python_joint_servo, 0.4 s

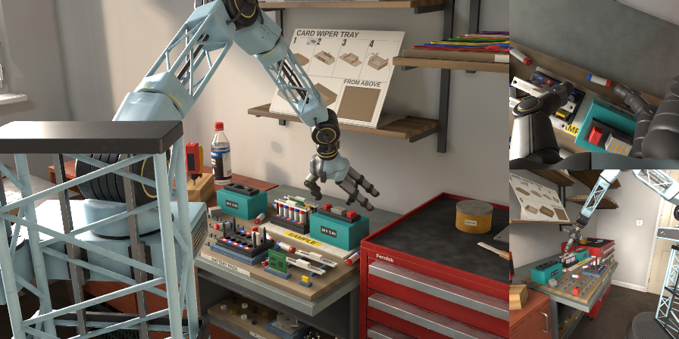R joints 15 53 -18 94 65 22 24, 806 -355 978, 41 -7 -91, -27 -96 -5, 74, tips 0 -49 175, 30 125 156, 0 48 178, -30 124 157. Torso joints 667. Base. Camera -934 -416 1633, 94 16 -31, 16 -99 -4
arm.servo_j([0.266, 0.927, -0.318, 1.635, 1.139, 0.387, 0.413])
arm.gripper.move(0.074)
arm.move_thumb(0.000, -0.049, 0.175)
arm.move_index(0.030, 0.125, 0.156)
arm.move_middle(0.000, 0.048, 0.178)
arm.move_ring(-0.030, 0.124, 0.157)
torso.move(0.667)
base.move(0.000, 0.000, 0.000)

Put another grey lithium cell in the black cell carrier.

arm.servo_j([0.095, 1.120, -0.601, 1.409, 0.939, 0.669, 0.935])
arm.gripper.move(0.075)
arm.move_thumb(0.000, -0.050, 0.175)
arm.move_index(0.030, 0.126, 0.156)
arm.move_ring(-0.030, 0.125, 0.157)
